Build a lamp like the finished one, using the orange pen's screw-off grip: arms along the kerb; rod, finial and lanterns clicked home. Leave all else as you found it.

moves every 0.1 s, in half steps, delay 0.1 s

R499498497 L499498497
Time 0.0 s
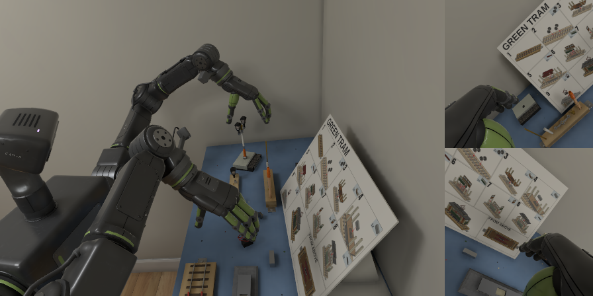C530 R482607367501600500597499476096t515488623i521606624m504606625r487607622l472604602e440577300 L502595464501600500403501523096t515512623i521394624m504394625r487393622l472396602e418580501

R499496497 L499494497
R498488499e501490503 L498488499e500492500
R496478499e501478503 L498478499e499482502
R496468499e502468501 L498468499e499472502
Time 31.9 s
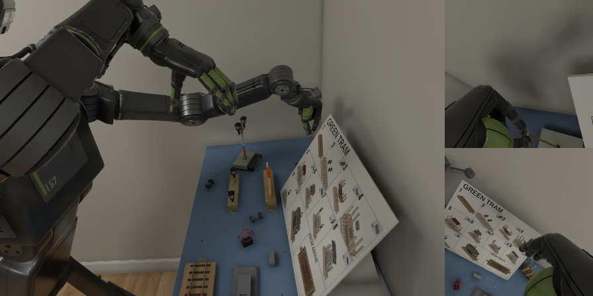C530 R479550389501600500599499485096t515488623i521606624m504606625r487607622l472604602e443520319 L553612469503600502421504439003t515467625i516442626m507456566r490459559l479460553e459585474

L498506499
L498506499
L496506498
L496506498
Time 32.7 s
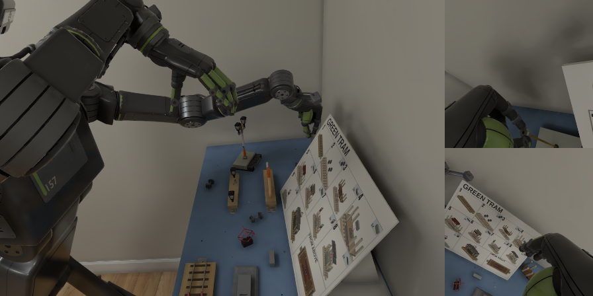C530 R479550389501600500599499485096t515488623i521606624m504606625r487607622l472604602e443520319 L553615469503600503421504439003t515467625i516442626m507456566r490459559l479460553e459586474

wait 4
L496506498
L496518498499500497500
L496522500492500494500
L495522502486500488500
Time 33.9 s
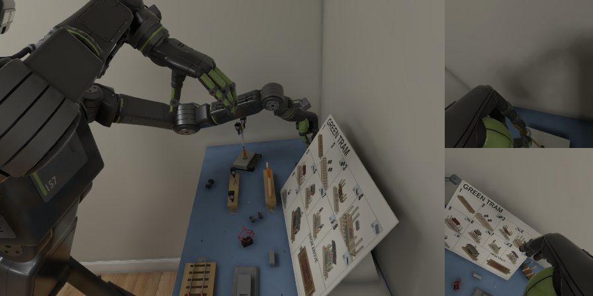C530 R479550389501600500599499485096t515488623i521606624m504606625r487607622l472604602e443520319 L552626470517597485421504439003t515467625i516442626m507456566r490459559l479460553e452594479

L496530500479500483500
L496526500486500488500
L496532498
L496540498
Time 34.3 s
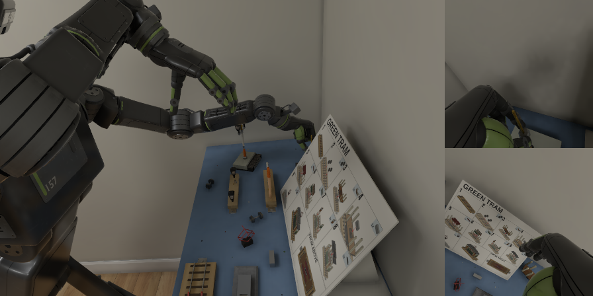C530 R479550389501600500599499485096t515488623i521606624m504606625r487607622l472604602e443520319 L552633470527592472421504439003t515467625i516442626m507456566r490459559l479460553e445600484

L497546496
L499544497
L496538498
L496528498
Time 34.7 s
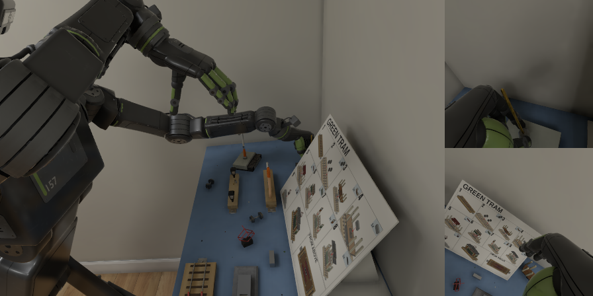C530 R479550389501600500599499485096t515488623i521606624m504606625r487607622l472604602e443520319 L552643470527592472421504439003t515467625i516442626m507456566r490459559l479460553e444604482

L496516498
L496508498
L498504499
hold
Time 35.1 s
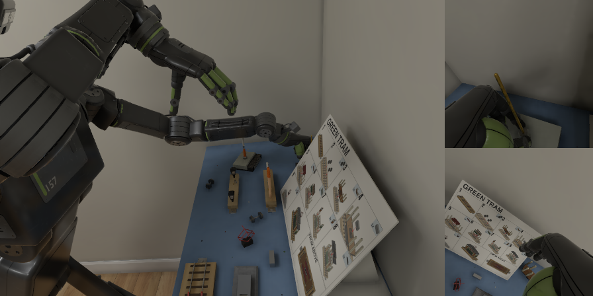C530 R479550389501600500599499485096t515488623i521606624m504606625r487607622l472604602e443520319 L552647470527592472421504439003t515467625i516442626m507456566r490459559l479460553e443605481

hold
hold
Lt500496499i500503499
Lt500499500i500499500
Lt500502500i500498500
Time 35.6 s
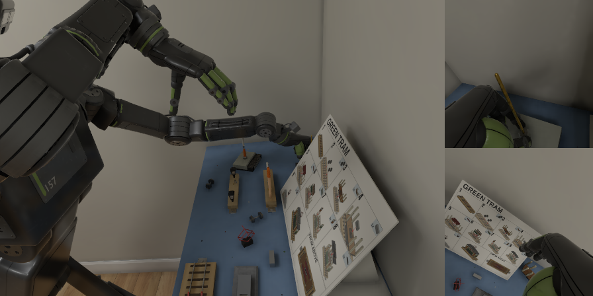C530 R479550389501600500599499485096t515488623i521606624m504606625r487607622l472604602e443520319 L552647470527592472421504439003t515467625i516442626m507456566r490459559l479460553e443605481

L497500496t500505500i500496500
Lt500509500i499491500m500500502r500500502l500500502
Lt500510500m500499503r500501503
Lt499510500i499495500m500499504r500502503
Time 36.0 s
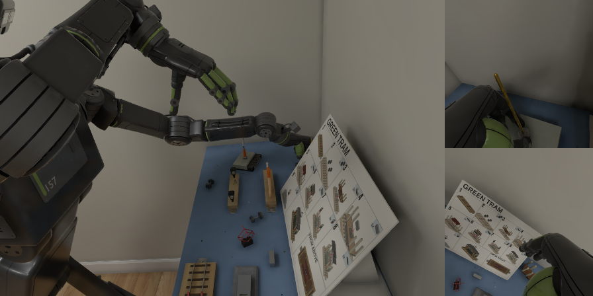C530 R479550389500600500599500485096t515488623i521606624m504606625r487607622l472604602e443520319 L552647470527592472421504439007t515469624i516438626m507456567r490459560l479460554e443605481

Lt499508500r500501503l500500502
Lm500500502
Lm499500502l500500502
Lr500500502l500500502
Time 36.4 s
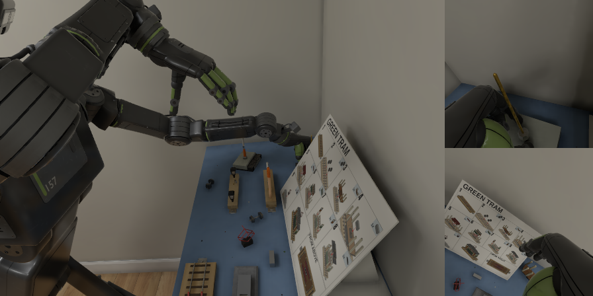C530 R479550389501600500599499485096t515488623i521606624m504606625r487607622l472604602e443520319 L552647470527592472421504439017t516476624i515432626m507455571r491461564l478460557e443605481

Lt499503500m500500502
L498496499t498502501r500499501
L498490499r500499501l501501502
L496474498t498501501m500501501
L498454499t500498500l500501501
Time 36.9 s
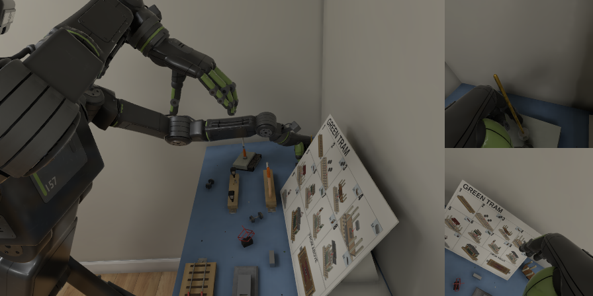C530 R479550389500600500599499485096t515488623i521606624m504606625r487607622l472604602e443520319 L552646470526592472421504439019t514478625i515432626m507455573r491460566l479461559e443605481

L498438499t501496500m500501501
L498426499
L498430499502500501500t501497500
L499444497507500504500
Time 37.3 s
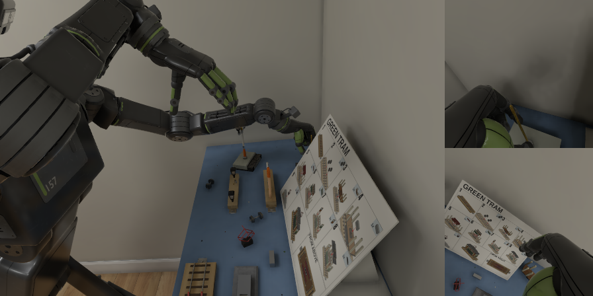C530 R479550389501600500599499485096t515488623i521606624m504606625r487607622l472604602e443520319 L552633470527592472421505439015t515475625i515432626m507457574r491460566l478461560e444602483

L500450496512500508500
L501446494518500513500
L501442494521500517500
L501444494521500517500e539452479
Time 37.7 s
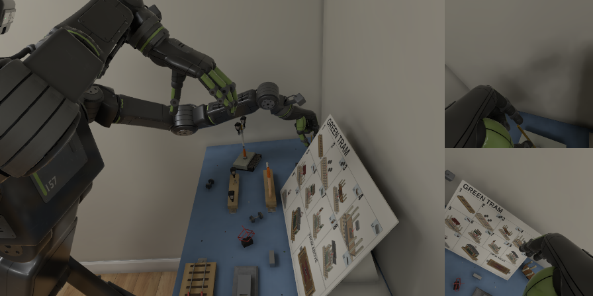C530 R479550389501600500599499485096t515488623i521606624m504606625r487607622l472604602e443520319 L553621470520596482421505439014t515474625i515432626m507457574r491460566l478461560e449596482

L500452496520500514500
L497466496513500509500
L497480496506500505500
hold
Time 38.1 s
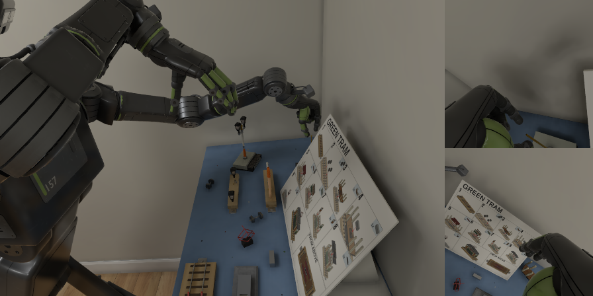C530 R479550389501600500599499485096t515488623i521606624m504606625r487607622l472604602e443520319 L553613469511599494421505439014t515474625i515432626m507457574r491460566l478461560e456588479

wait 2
L496496498
L496496498
Lt500501500i500498500m500500501
Lt500509501i500489501m499499511
Lt500523502i504476502m498488533
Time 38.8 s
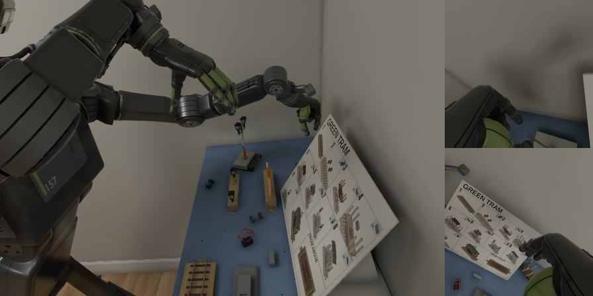C530 R479550389501600500599499485096t515488623i521606624m504606625r487607622l472604602e443520319 L553613469510599494421504439014t515474625i515432626m507457574r491460566l478461560e456587478

Lt500532499i504472500m497457547
Lt500529497i507475497m498443538
Li506485496m502451517
Lm503474502
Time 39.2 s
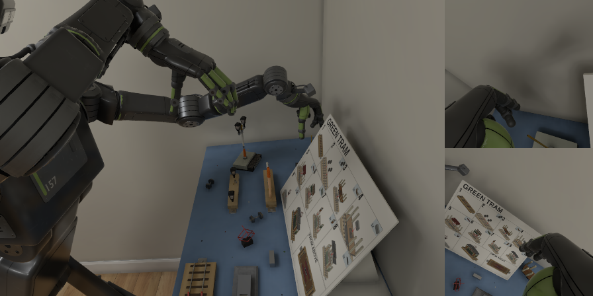C530 R479550389501600500599499485096t515488623i521606624m504606625r487607622l472604602e443520319 L553613469510599494421504439077t515504625i519402627m504421623r491460566l478461560e456587478

Lt500503499m502490499
hold
Lm500498500
hold
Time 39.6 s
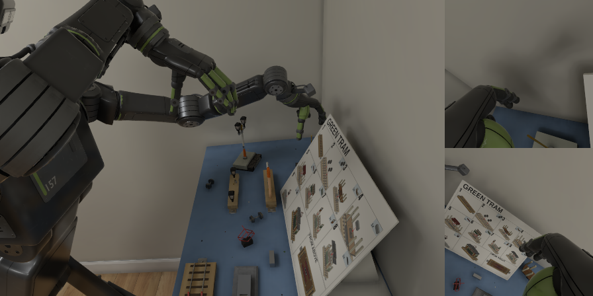C530 R479550389501600500599499485096t515488623i521606624m504606625r487607622l472604602e443520319 L553613469510599494421504439096t515512623i524395624m506393625r491460566l478461560e456587478

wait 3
Ri501500500m501500500r500484501l500495502
Ri502500500r500456492l502471507
Rm502500500r502438465l506442491
Ri502500500r503452448l507441463
Rr502478457l505467455
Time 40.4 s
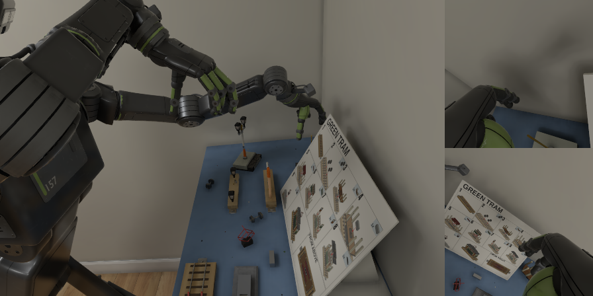C530 R479550389501600500599499485096t515488623i523605624m505606625r488562612l474573608e443520319 L553613469510599494421504439096t515512623i524395624m506393625r491460566l478461560e456587478

Rl501493468
Rr500500495l500501489
Rr500500498
Rr500500498l500500498
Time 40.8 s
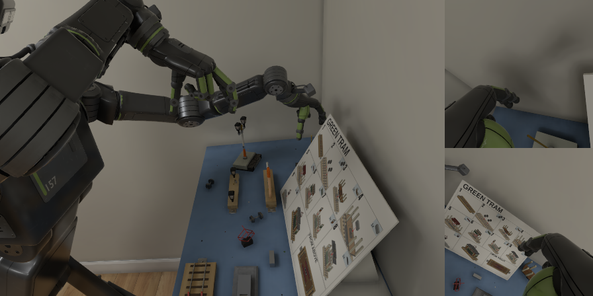C530 R479550389501600500599499485096t515488623i524605624m506606625r490540569l479539563e443520319 L553613469510599494421504439096t515512623i524395624m506393625r491460566l478461560e456587478

Rr500500498l500500498
Rr500500498
Rl501500498
Rr500501499
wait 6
R503512504503500499500t500511501i500485501m500488500e498500499 L490496493502506501500t500483501i500517501m500513500
R511528510507500499500t500512501e499500497 L480496486502512501500
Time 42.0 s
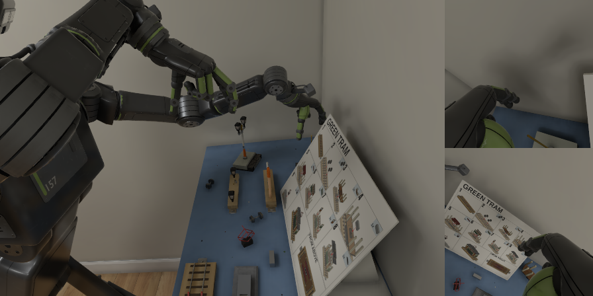C530 R479551389501600500599499485096t515488623i524605625m506606625r490540566l479539560e443520319 L552613469510599494420504440096t515512623i524395624m506394625r491460566l478461560e456587478

R519548516514498498500t500513501i500487500m500488500e509522491 L470494483500520500500t500485501i500515501m500512500
R528564521521498497500t500512500i500490500m500488500 L465490480501528498500t500488500i500513500m500512500
R537578521528496498500t500513500i500488500m500488500 L462490481503534499500t500485500i500513500m500512500
R541582521534496499500t500512500i500488500m500488500e525588472 L462486481502536501500t500486500i500512500m500512500
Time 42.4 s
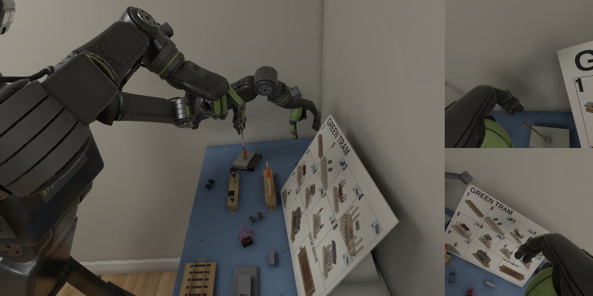C530 R485563394502599513599500486068t515505624i524586626m506589625r490540566l479539560e445524317 L546612466509599494411506455062t515491625i523417625m506411625r491460566l478461560e452590483

R540580518537498498500t500511500i500488500m500488500e520596470 L464486482500538500500t500489500i500511500m500512500
R537578516538498496500t500510500i500495500m500488500 L467484486500538500500t500492500i500505500m500512500
R536574513536496496500t500509500i500495500m500495500 L468484488502536501500t500498500i500505500m500510500
R533572514536496496500t500502500i500497500m500495500 L468484488503536499500t500498500i500502500m500505500
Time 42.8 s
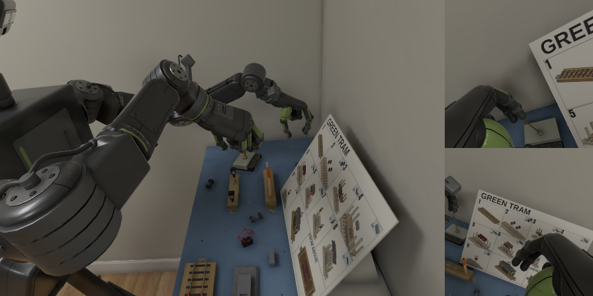C530 R495581399502592539599502489040t515518624i524574626m506574625r490540566l479539560e448544310 L539609463507599493402506482035t515478625i523429625m506427625r491460566l478461560e447591490

R535570515538498496500t500503500i500497500 L470486487501538498500t500498500i500502500m500501500
R534570517538498496500t500503499i500497499m500497499r500500499 L472486488500538500500t501488498i500506499m500504499r499500498l501499498
R532572521538496496500t501512498i499494499m500494498r500500497l500500498 L472486488502536501500t500496500i500502500m500502500r499500500l501500500
R531572522538496496500t500503500i500498500m500498500r500500499l500500499 L473484487500536500500t500501500i500499500m500501500
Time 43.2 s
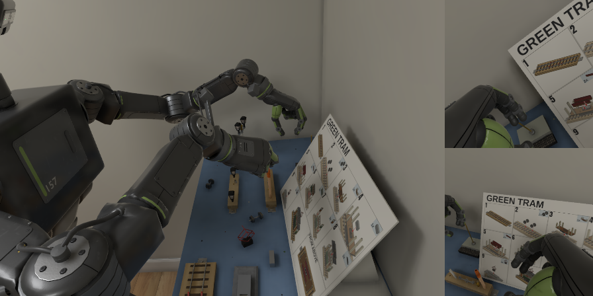C530 R503597404503578563600502493032t515523624i524570625m506570625r490540566l479539560e448563305 L533607460506600493401507511024t515472624i524433625m506431625r490460565l479461559e442590496

R530574526538498496500t500507499i500497500m500496500r500500499l500500499 L473486487500538500500r500500501l500500501e493488514
R529576532538498496500t499495501i500503501m500503501r500500502l500500501 L476486486503538499500m500499500
R526580542536498496500i500503500 L476486486503538499500
R523580552536498496500 L477486484500536500500t500501500
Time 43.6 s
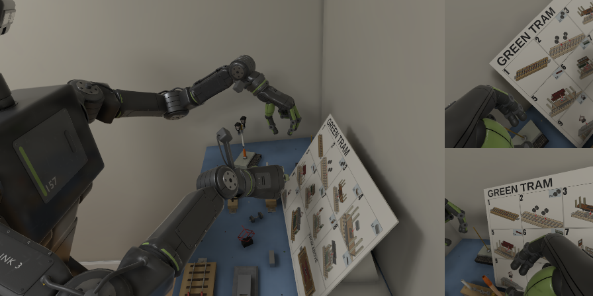C530 R510613412502558582600502497026t515527624i524568625m506568625r490540565l479539559e444583308 L528604457504600493408507539029t515475624i524431625m506431625r490460566l479461560e440588499

R517572555530498497500 L477488484500536500500
R510558552523500498500 L477488484503538499500
R504542540514500498500 L476488481503538499500
R500526527510500498500 L477488479502536501500
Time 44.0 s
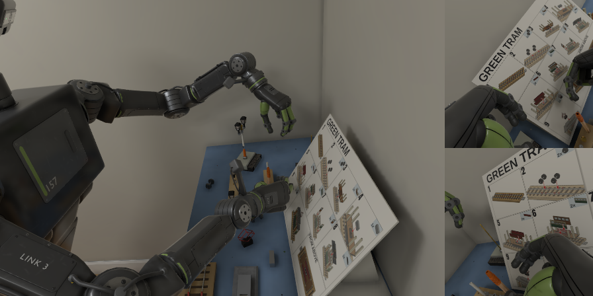C530 R513628424501540592600501499032t515524624i524570625m506570625r490540566l479539559e441598321 L523602454503600493423506563030t515476624i524431625m506431625r490460566l479461560e441587499

R499510511 L479490476502536501500
L481492475502538501500
R498496499 L482494473501538498500
L481496475501536498500
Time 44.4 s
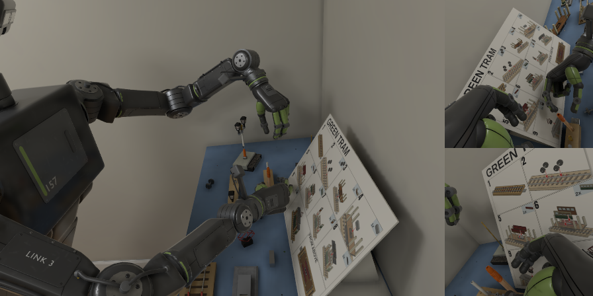C530 R514631426501537593600500499032t515524624i524570625m506570625r490540566l479539559e440601325 L519600449501600494444505583030t515476624i524431625m506431625r490460566l479461560e444586497

L482498473502536501500
L485500472502536501500
L486506470503538499500
L487512471503538499500
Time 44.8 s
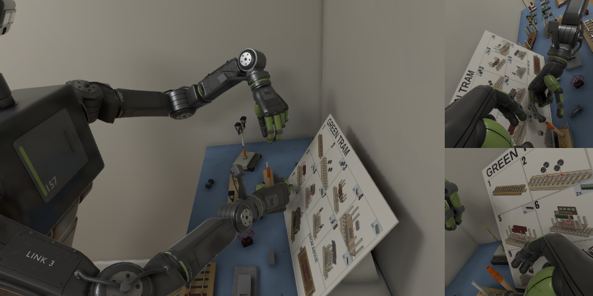C530 R514630427501537593600500499032t515524624i524570625m506570625r490540566l479539559e440601326 L516601444500600495469504595030t515476624i524431625m506431625r490460566l479461560e448586493

L489518472500536500500
L490522475500536500500
L491528478503538499500
L493534483503536499500
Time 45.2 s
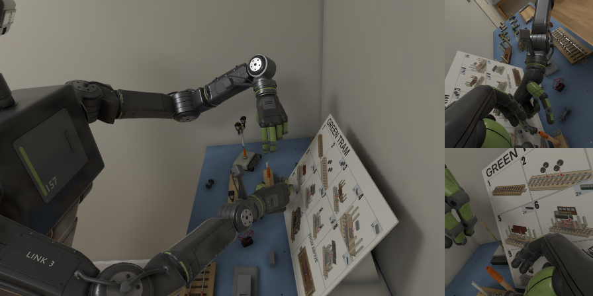C530 R514630427501537593600500499032t515524624i524570625m506570625r490540566l479539559e440601326 L514606438499600497498503600030t515476624i524431625m506431625r490460566l479461560e452586487

L495536488503532499500
L496534491501530498500
L496528494501522498500
L496520498502514501500
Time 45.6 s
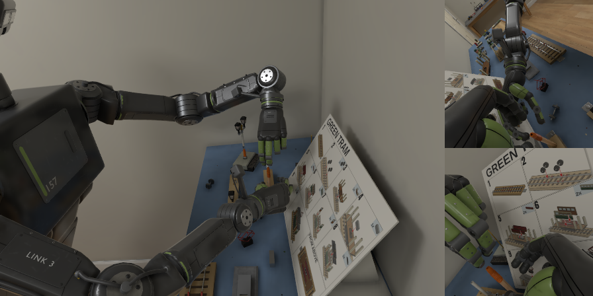C530 R514630427501537593600500499032t515524624i524570625m506570625r490540566l479539559e440601326 L513614436499600498522502597030t515476624i524431625m506431625r490460566l479461560e455587482

L496510498502508501500
hold
hold
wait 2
R496496498
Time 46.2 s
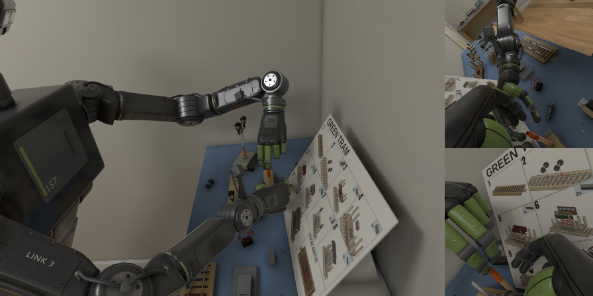C530 R514630427501537593600500499032t515524624i524570625m506570625r490540566l479539559e440601326 L513616436499600499527501596030t515476624i524431625m506431625r490460566l479461560e455587480

R495494497
hold
hold
hold
R496504507t500506500i500496500m500495500
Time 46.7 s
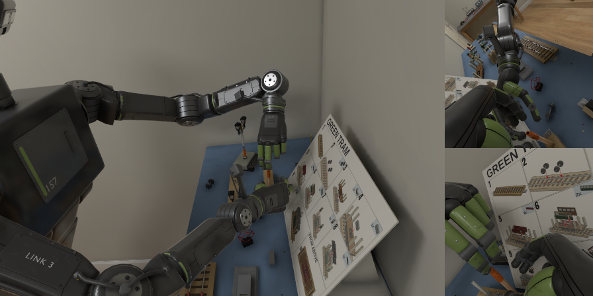C530 R514630427501537593600500499032t515524624i524570625m506570625r490540566l479539559e440601325 L513616436499600499527501596030t515476624i524431625m506431625r490460566l479461560e455587480

R496512516
R496516521i500496500m500495500
R498518521498500499500t500504500i500496500m500495500
R497516519t500504500i500496500m500495500
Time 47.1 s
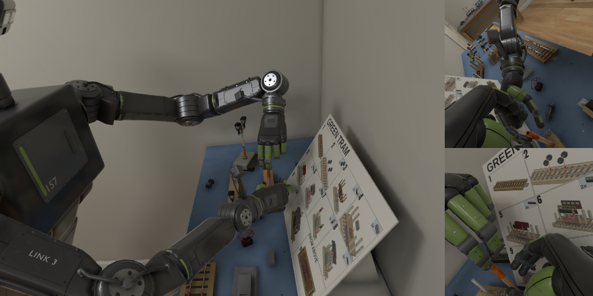C530 R514633430501537593600500499022t515529624i524566625m506566625r490540566l479539559e440602329 L513616436499600499527501596030t515476624i524431625m506431625r490460566l479461560e455587480

R496512516i500496500m500495500
R496506507t500504500i500496500m500495500
Rt500504500i500496500m500495500
Rt500504500i500496500m500495500
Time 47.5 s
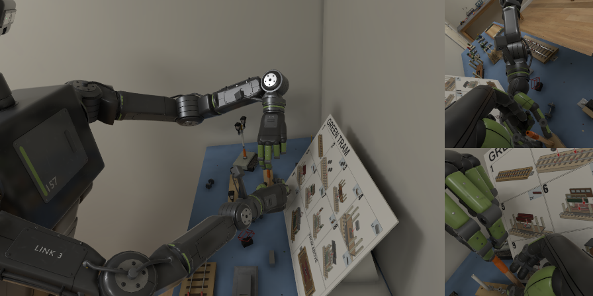C530 R514636433501538592600500499013t515533624i524562625m506560625r490540566l479539559e439603334 L513616436499600499527501596030t515476624i524431625m506431625r490460566l479461560e455587480

Rt500504500i500495500m500495500
Rt500505500i500495500m500497500
Rt500499500i500495500m500500499
Rt500499499 L496498498t500495500i500504500m500504500
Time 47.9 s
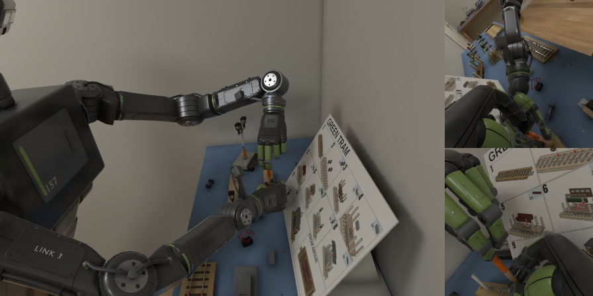C530 R514636433501538592600500499005t515536625i524556626m506556626r490540566l479539559e439603333 L513616436499600499527501596030t515476624i524431625m506431625r490460566l479461560e455587480

Rt501509497i499497499m500495498r500500499 L496506498
Rt501517495i499496498m500492497r500500497l500500497 L496516498i500504500m500504500
Rt502521493i498494497m500490496l501500497 L498524499501498498500t500496500i500504500m500504500
Ri498493497r500500497 L498526499t500496500i500504500m500504500
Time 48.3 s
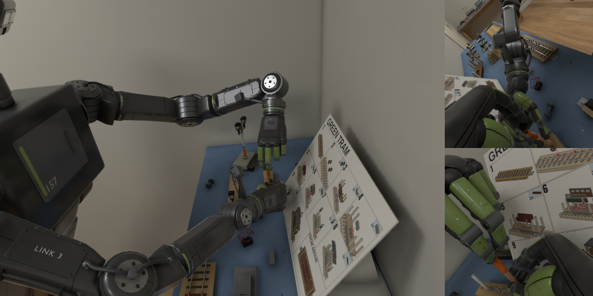C530 R514636433501538592600500499003t515537624i524555626m506555625r490540565l479539559e439603333 L513618436499600499527501596021t515471624i524435625m506435625r490460566l479461560e455588480

Rt502518494i498492497r500500497l501501498 L496524498501500498500i500505500m500504500
Rl501500498 L496518498t500496500i500505500m500504500
Rr500500497l500500498 L496508498t500496500i500505500m500504500
Rm498490495r500500497l500500498 Lt500496500i500505500m500504500
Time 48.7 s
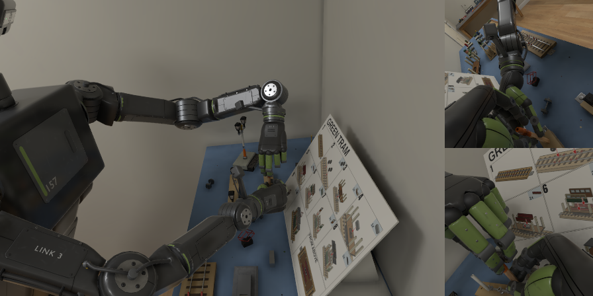C530 R514636433501538592600500499002t515538625i523555625m508555625r490540562l479540555e439603333 L513624436500600500526500596012t515467624i524440625m506440625r490460566l479461560e454591480

Lt500496500i500505500m500504500
Rr500501497l500501498 Lt500496500i500505500m500504500
Lt500496500i500505500m500505500
Lt500501500m500505500
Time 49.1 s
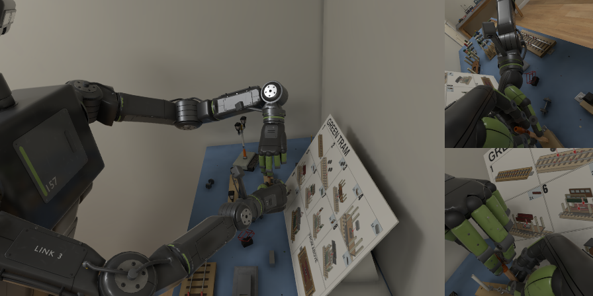C530 R514636433501538592600500499002t515538625i523555625m506555625r490540559l479540553e439603333 L513624436500600500526500596003t515463624i524446626m506444625r490460566l479461560e454591480

Rr500501499l500501499 L496498498500498500500t500496498i499502499m500501499
L496498498500486500500t501489496i499504498m500503498r500500497l500500498
L496498498501470498500t502482493i498505497m500505496l501500497
Rr499501499 L496498498501450498500t502484494i498506497r500500497
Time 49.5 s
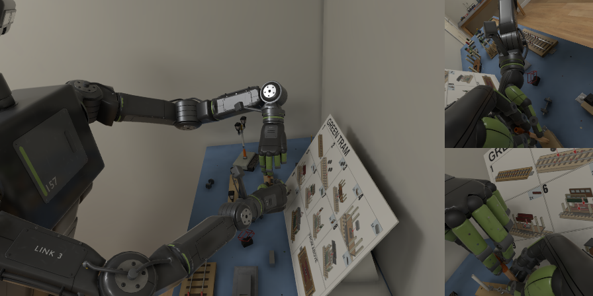C530 R514636433501538592600500499002t515538625i523555625m506555625r490541557l478541552e439603334 L513625436500600499522501598000t515462624i524448625m506446625r490460566l479461559e453592481

L495498497500436500500m499507496r500500497l501499497
L494498499500430500500t502486495m499508496r500500497
L496498498500432500500t502488496i499504498l500500498e462510537
L497496496500448500500t503487496i499505499m499509496r500500497l500500498
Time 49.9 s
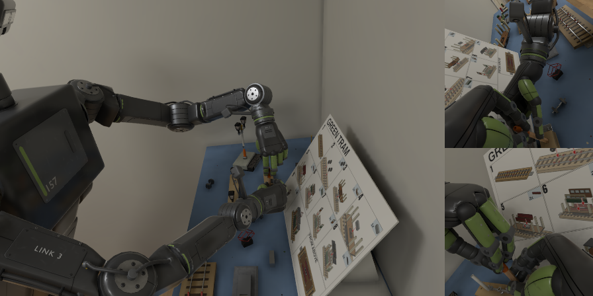C530 R514636433501538592600500499002t515538625i523555625m506555625r490542556l478542551e439603333 L513625436501600500477500597000t514460623i523449624m506445625r490460561l479460555e444596489

L497496496500466500500t503491498i500502500m500507497l500500498
L497498496500482500500r500499497l500499498
Lm500506497l500499498
L496498498r500499498l500499498
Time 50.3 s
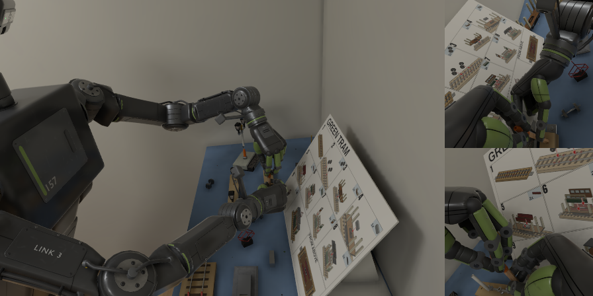C530 R514636433501538592600500499002t515538625i523555625m506555625r490542556l478542551e439603333 L513624436501600500451501587000t514460624i523450625m507445625r490460559l479460553e440597493

hold
hold
Lr500498499
hold
L496500498502500501500
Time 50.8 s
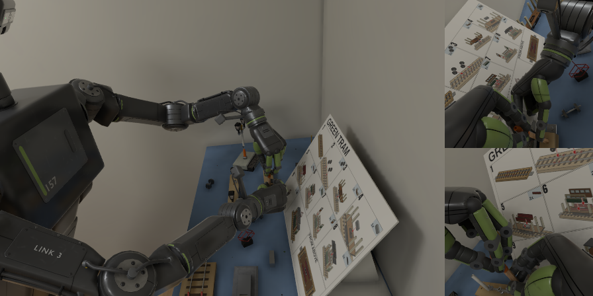C530 R514636433501538592600500499002t515538625i523555625m506555625r490542556l478542551e439603333 L513624436501600500451500587000t514460624i523449625m506445625r490458556l478459551e440597493

hold
hold
L499498497500484500500t503490496
L497498496500466500500
